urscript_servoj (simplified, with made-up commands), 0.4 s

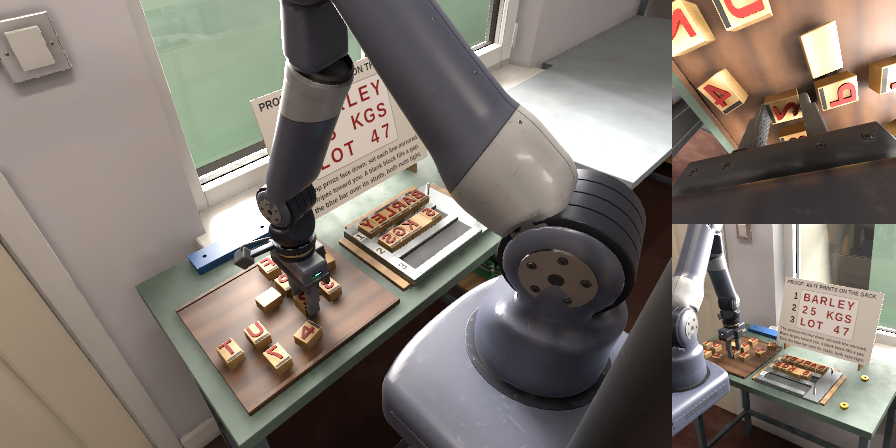R joints -17 51 106 0 23 -71, 413 110 30, 0 0 -100, 100 -4 0, 39. Torso joints 507. Base. Camera -56 364 621, 63 -46 -63, -64 -77 -8
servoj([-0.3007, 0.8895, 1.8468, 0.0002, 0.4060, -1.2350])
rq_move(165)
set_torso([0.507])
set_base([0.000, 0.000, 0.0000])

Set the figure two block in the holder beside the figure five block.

servoj([-0.2289, 0.7455, 1.8887, 0.0004, 0.5079, -1.3068])
rq_move(188)
